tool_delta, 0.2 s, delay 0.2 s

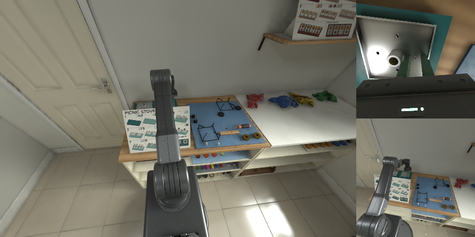R -65 687 865, 0 100 0, 92 0 39, 22. Base. Head -6 46. Camera 759, 0 72 69, 100 0 0

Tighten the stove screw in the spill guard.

R499499500500500452501 B500500500
